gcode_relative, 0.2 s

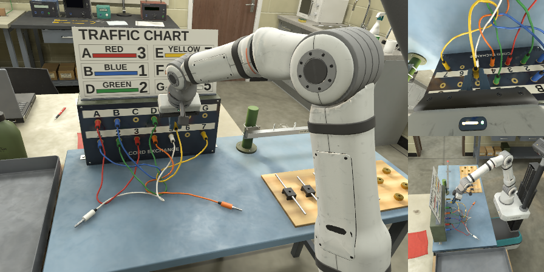R 633 151 1031, 45 -5 -89, 8 100 -1, 13. Base. Camera -108 362 1464, 79 -33 -52, -34 -94 8

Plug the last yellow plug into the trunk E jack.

G91 G1 X4.1 Y-0.6 Z-0.5 A0.5 B0.1 C0.5 S0.0
